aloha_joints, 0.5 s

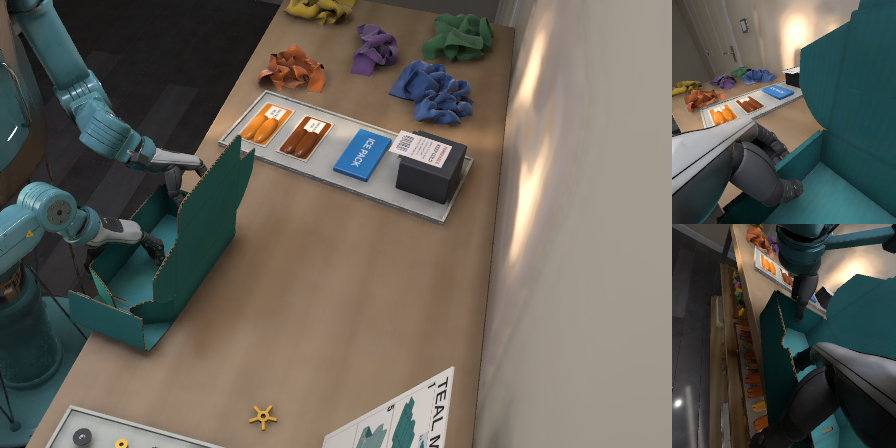R joints 48 34 -71 115 35 -66 28, 397 -50 880, -3 -4 -100, 69 72 -6, 96, tips 16 -7 123, 22 106 124, 4 107 124. L joints 18 7 -41 113 -29 -99 110, 471 112 910, 48 -26 -84, -41 -91 5, 28, tips 15 -25 124, 21 -68 125, 4 -69 125. Torso joints 356. Base. Camera 960 -745 1883, -17 67 -72, 95 31 7
[0.320, 0.120, -0.723, 1.966, -0.508, -1.735, 1.924, 0.29, 0.015, -0.025, 0.124, 0.021, -0.068, 0.125, 0.004, -0.069, 0.125, 0.831, 0.590, -1.236, 2.014, 0.618, -1.159, 0.494, 1.00, 0.016, -0.007, 0.123, 0.022, 0.106, 0.124, 0.004, 0.107, 0.124, 0.356, 0.000, 0.000, 0.000]

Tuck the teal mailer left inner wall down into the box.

[0.424, 0.218, -0.674, 2.113, -0.260, -1.767, 1.586, 0.39, 0.015, -0.022, 0.124, 0.021, -0.072, 0.125, 0.004, -0.073, 0.125, 0.838, 0.579, -1.242, 1.988, 0.642, -1.170, 0.481, 1.00, 0.015, -0.008, 0.123, 0.021, 0.106, 0.124, 0.004, 0.110, 0.125, 0.356, 0.000, 0.000, 0.000]
